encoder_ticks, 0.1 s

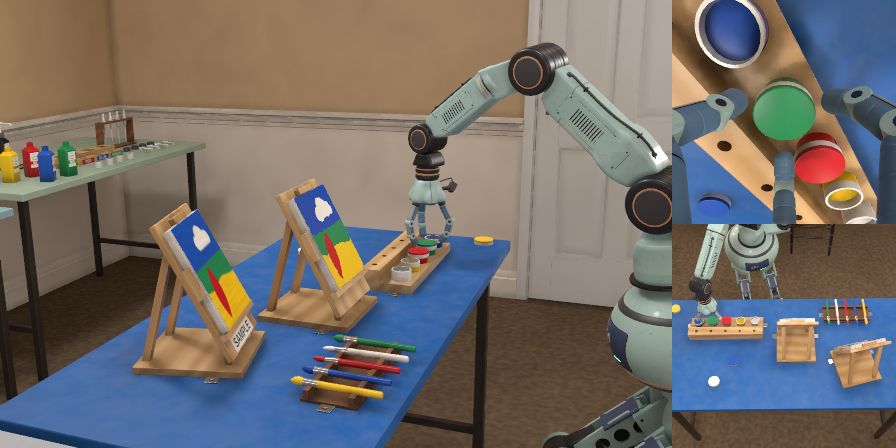R joints 35 33 86 7 53 -144, 440 -321 68, 0 -1 -100, -26 97 -1, 62, tips 0 -39 146, 34 20 146, -34 20 146. Torso joints 177. Base. Camera 427 1634 608, 12 -96 -25, -99 -12 -1
2447,2418,3022,2132,2652,412,62,0,-39,146,34,20,146,-34,20,146,177,0,0,2048

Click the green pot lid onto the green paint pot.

2448,2408,3017,2131,2667,413,63,0,-39,146,34,20,146,-34,20,146,177,0,0,2048
